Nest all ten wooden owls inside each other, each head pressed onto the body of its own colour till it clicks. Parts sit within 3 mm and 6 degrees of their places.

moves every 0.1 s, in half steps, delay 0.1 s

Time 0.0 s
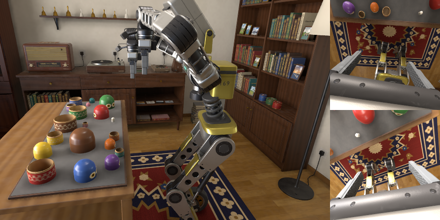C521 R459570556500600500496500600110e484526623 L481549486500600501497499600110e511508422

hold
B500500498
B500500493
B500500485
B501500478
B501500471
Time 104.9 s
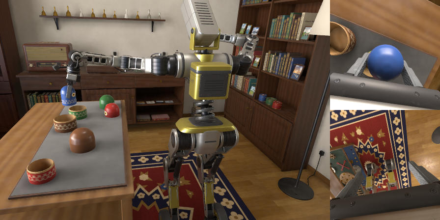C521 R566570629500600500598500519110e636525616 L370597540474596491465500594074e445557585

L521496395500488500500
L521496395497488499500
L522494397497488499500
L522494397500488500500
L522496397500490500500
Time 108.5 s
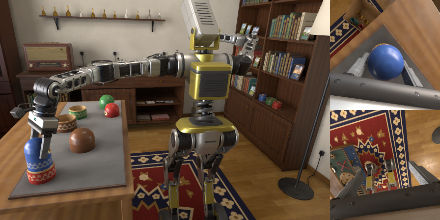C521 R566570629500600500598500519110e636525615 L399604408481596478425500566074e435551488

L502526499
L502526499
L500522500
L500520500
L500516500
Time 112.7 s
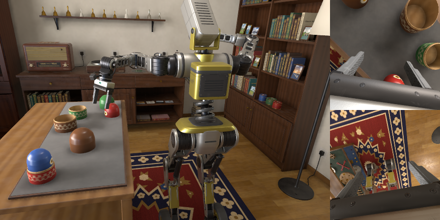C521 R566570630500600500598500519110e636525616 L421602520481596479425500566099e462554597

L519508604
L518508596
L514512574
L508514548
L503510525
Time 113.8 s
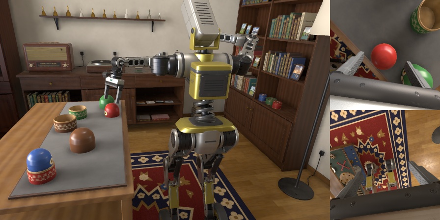C521 R566570629500600500598500519110e636525616 L427606549481596479425500566099e494557606

L503554501
L501560502
L501554502
L500544500
L500532500
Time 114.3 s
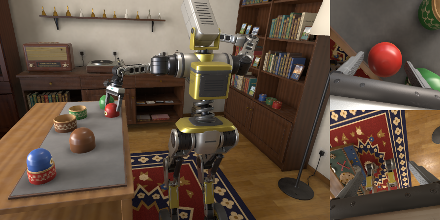C521 R566570629500600500598500519110e636525616 L427619550482596479425500566099e495565604

L500520500
L500510500
hold
L500500500
L500500500500500500473
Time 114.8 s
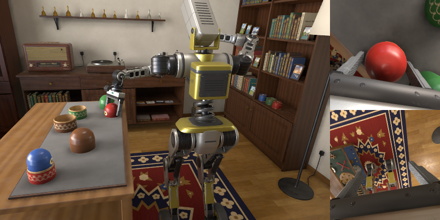C521 R566570629500600500598500519110e636525616 L427625550481596479425500566099e496568604

hold
hold
hold
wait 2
L500480496
L498458488
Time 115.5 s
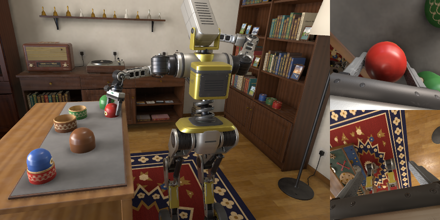C521 R566570629500600500598500519110e636525616 L427625550481596479425500566083e496568604

L493444466
L488440442
L485450422
L482464408
L479474403
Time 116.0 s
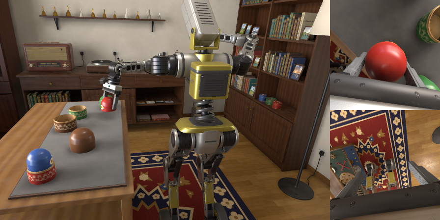C521 R566570630500600500598500519110e636525616 L425611538481596479425500566083e482562604

L481480400
L481482400
L481482400
L481482400
L480482398500500500500
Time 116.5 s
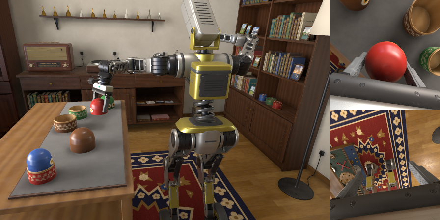C521 R566570629500600500598500519110e636525616 L419605510481596480425500566083e451560590

L481482400
L481482400
L481480400
L479482401
L479482401
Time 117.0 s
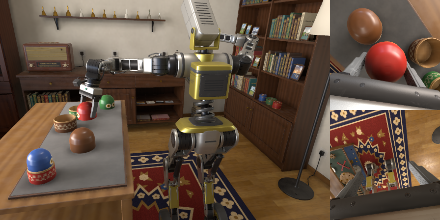C521 R566570629500600500598500519110e636525616 L414600482482596480425500567083e430556565

L481482400
L481480400
L479480401
L479482401
L479482401
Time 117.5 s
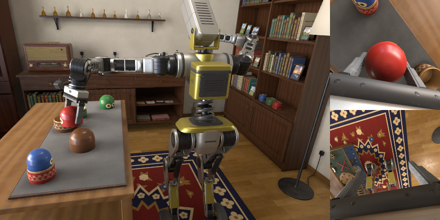C521 R566570629500600500598500519110e636525616 L408594455482596480425500567083e422552537

L479482401
L479482401
L478484399
L479490401
L480504409
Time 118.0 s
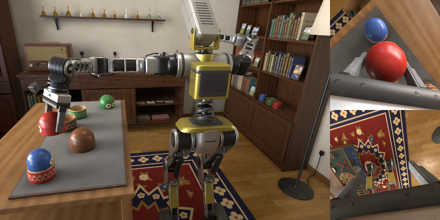C521 R566570630500600500598500519110e636525616 L403590427482596480425500567083e425548508

L480518422
L484528448
L490534474
L492524490
hold
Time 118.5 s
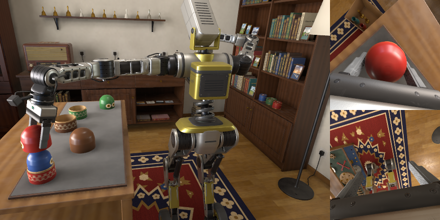C521 R566570629500600500598500519110e636525616 L399595409482596480425500566083e436548487

hold
hold
L501518502
L503538501
L500548500
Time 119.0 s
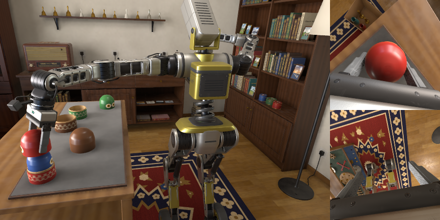C521 R566570630500600500598500519110e636525616 L399599409482596480425500566083e436549486

L500550500
L500546500
L500538500
L500528500
L500520500
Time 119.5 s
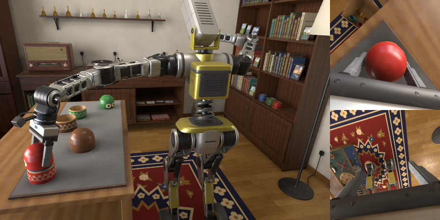C521 R566570629500600500598500519110e636525616 L399611408482596480425500566083e437553486

L501516502
L500516500
L500520500
L500524500
L500526500
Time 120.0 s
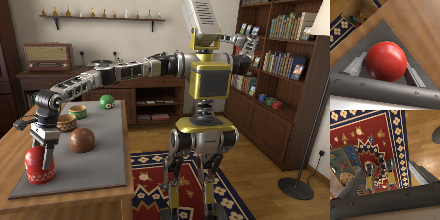C521 R567570630500600500598500519110e636525616 L399613408481596479425500567083e437555486

hold
hold
L499512503
L499498503
L499480503
L500456504
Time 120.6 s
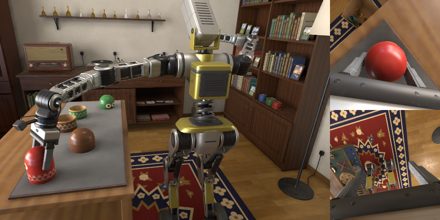C521 R566570629500600500598500519110e636526616 L399613408482596479425500566083e436555487

L501430514
L497418531
L491426555
L488444575
L488462591
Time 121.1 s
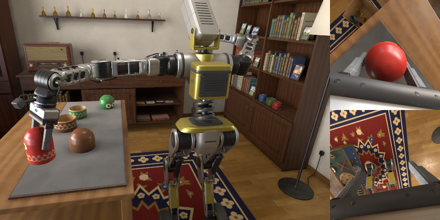C521 R566570629500600500598500519110e636525616 L398596415482596480425500566083e431549495

L487478599
L487490604
Re502500499 L487498606e480514604
L487502606
L487504606
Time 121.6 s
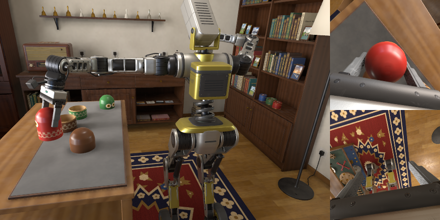C521 R566570629500600500598500519110e636525615 L394590443481596479425500567083e422550523

L486502606
L486502606
L485502605
L487502604
L487502604
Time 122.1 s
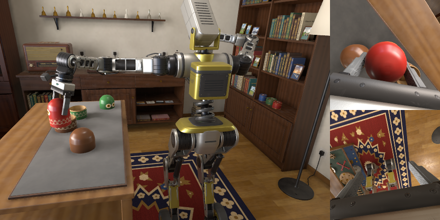C521 R566570629500600500598500519110e636525615 L390591472481596479425500566083e424555550

L485502605
L485502605
L487502604
L487500604
L485502605
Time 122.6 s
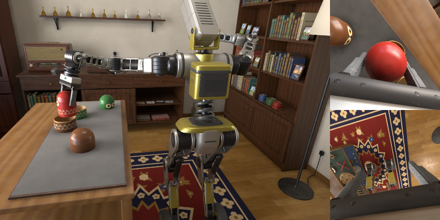C521 R566570629500600500598500519110e636525615 L386592501482596479425500566083e434558572

L485502605
L487502604
L487508599
L488514591
L491522566
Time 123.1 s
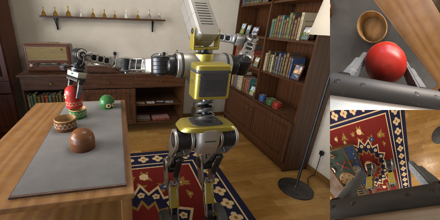C521 R566570630500600500598500519110e636525615 L383593530482596479425500566083e446560586

L495526536
L497516514
L500504504
hold
hold
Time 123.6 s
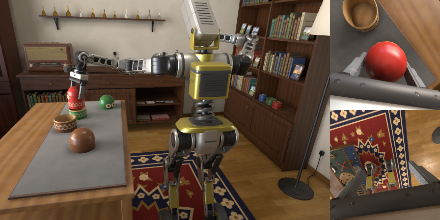C521 R566570629500600500598500519110e636525615 L381598540482596479425500566083e450563589

L502506499
L504514499498500501500
L502518499
L500520500
L500524500
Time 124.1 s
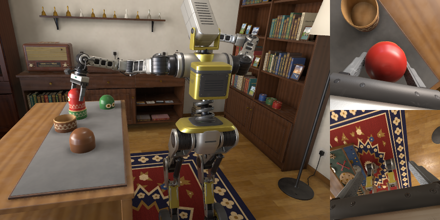C521 R566570630500600500598500519110e636525615 L382601539481596479425500566083e451565589

L502526499
L502526499
L500526500
L500524500
L500522500
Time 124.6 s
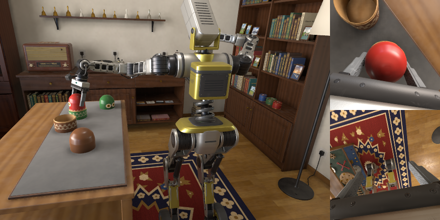C521 R566570629500600500598500519110e636525615 L382609539482596479425500566083e452568589

L500518500
L500512500
L500506500
hold
hold
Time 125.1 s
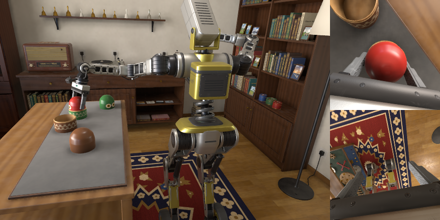C521 R566570629500600500598500519110e636525615 L382612539481596479425500566083e453570589

L500502500500500500511
hold
hold
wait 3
L512492515503500497514
L524484534507500495500
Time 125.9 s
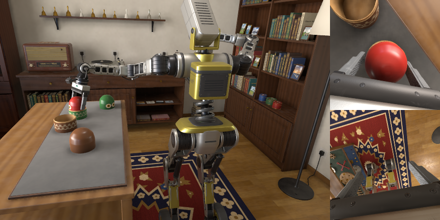C521 R566570629500600500598500519110e636525615 L382613539481596478425500566094e453570589

L538476554508500493500
L548472569510500492500
L553468576512500491500
L556466579511500489500
L556466579511500489500
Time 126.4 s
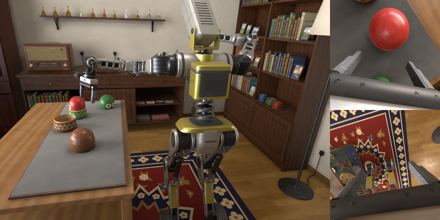C521 R566570630500600500598500519110e636525615 L393606555488598487425500567108e462565596

L554468578511500489500
L550478573511500489500
L547488565511500489500
L537500552508500493500
L528514539507500495500
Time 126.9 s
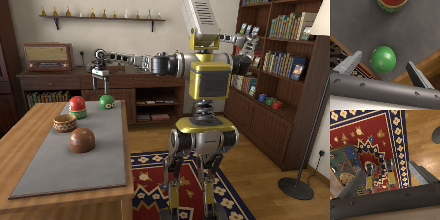C521 R566570629500600500598500519110e636525615 L407599575497600497425500567108e475558603

L516524526505500496500
L508528514
L504520505
hold
hold
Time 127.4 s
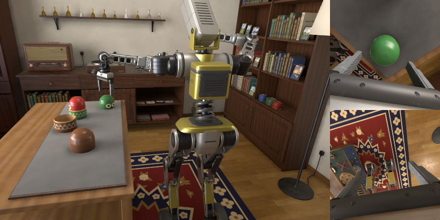C521 R566570629500600500598500519110e636525615 L412604581500600500425500566108e480559604

L500520500
L500542500
L500560500
L500566500
L500562500
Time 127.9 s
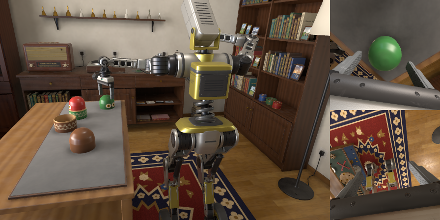C521 R566570629500600500598500519110e636525615 L412612581500600500425500566108e481564603

L501550502
L501536502
L500522500
L500510500
hold
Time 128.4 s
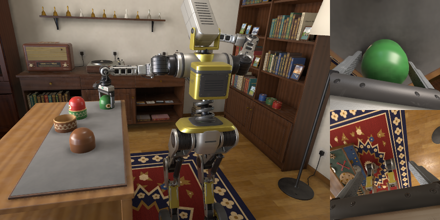C521 R566570629500600500598500519110e636525615 L412625582500600500425500566108e481570602

hold
L500500500500500500473
hold
hold
hold
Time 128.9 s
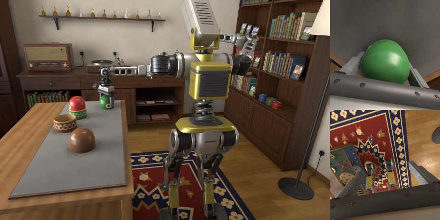C521 R566570629500600500598500519110e636525615 L412625582500600500425500566093e482570602

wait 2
L500480500
L499456498e496474506
L499430498e490456508
L496414495
L491416488
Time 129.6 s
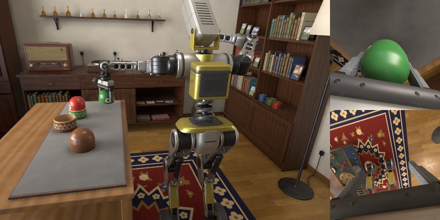C521 R566570629500600500598500519110e636525615 L412614581500600500425500566093e481565603

L486424480
L480434471e468460495
L473442463e463444493
Re502502499 L467452455e454448486
L462462446e444466479
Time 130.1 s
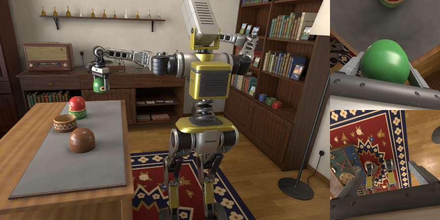C521 R566570629500600500598500519110e636525616 L406594574500600500425500566093e473552602

L454474436
L448484428
L442492424
L440496418
L440502418
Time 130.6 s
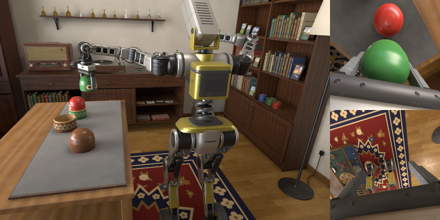C521 R566570630500600500598500519110e636525615 L392589555500600500425500566093e455546594

L445510425
L463520448
L480524471
L491516488
L497506497
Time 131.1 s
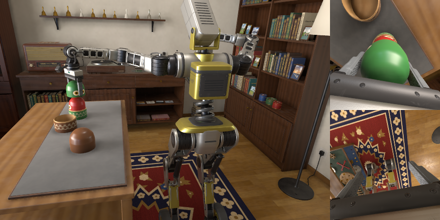C521 R566570629500600500598500519110e636525615 L382593540500600500425500566093e441546581

hold
hold
L502520499
L502540499
L502550499
L502552499
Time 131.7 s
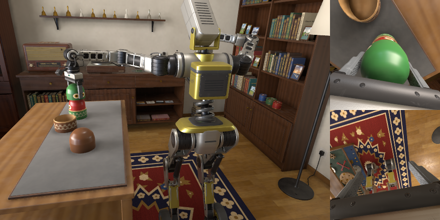C521 R566570629500600500598500519110e636525615 L382598539500600500425500566093e440549581

L500552500
L500546500
L501534502
L500524500e500504500
L500520500
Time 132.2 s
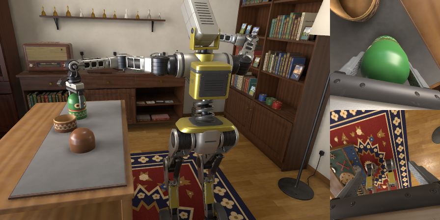C521 R566570629500600500598500519110e636525615 L382611539500600500425500566093e441555581

L500518500
L500520500
L500526500
hold
hold
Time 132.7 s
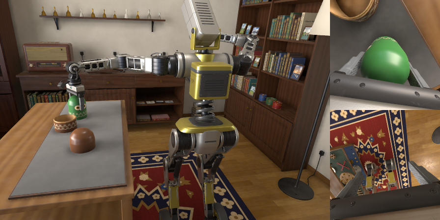C521 R567570629500600500598500519110e636525615 L382613539499600500425500566094e441555581

hold
L501510502
L501498502
L501478502
L502456499
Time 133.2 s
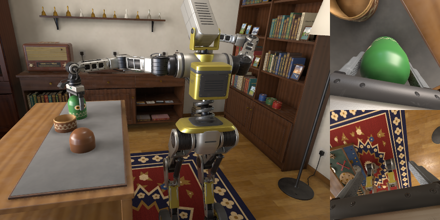C521 R566570629500600500598500519110e636525615 L382613539500600500425500566093e441555581

L501436497
L500426496
L498434484
L498452467
L497468443
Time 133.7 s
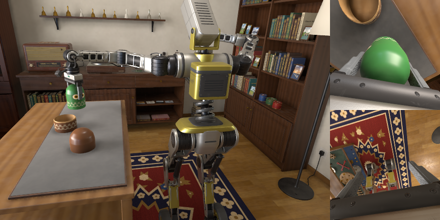C521 R566570630500600500598500519110e636525615 L382596537500600500425500566093e440549581

L496478422
L496486407
L496494401e459490434
L495502403e463492433
L496508413
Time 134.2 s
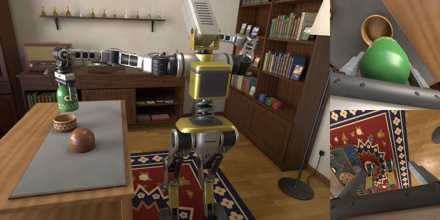C521 R566570629500600500598500519110e636525615 L380592513500600500425500566093e431546567

L498518441
L498522468
L498514490
L499504498
hold
